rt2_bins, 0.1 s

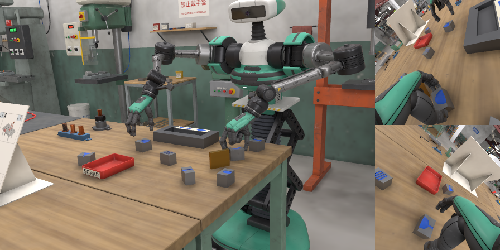R 643 -176 82, 1 -1 -100, 100 -6 1, 78, tips 15 0 124, 23 93 125, 6 93 125, -10 40 66, -21 39 60. L 532 195 40, -1 0 -100, -74 67 0, 49, tips 15 -14 124, 23 -77 125, 7 -78 125, -10 -40 66, -22 -39 59. Base. Camera 1547 879 444, -72 -65 -25, -66 75 -5

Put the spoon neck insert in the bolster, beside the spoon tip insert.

0 128 128 128 128 128 128 48 128 128 128 128 128 128 128 128 128 128 128 128 128 128 128 128 128 128 128 128 128 131 128 131 128 127 128 128 128 129 128 128 128 128 128 128 128 128 128 128
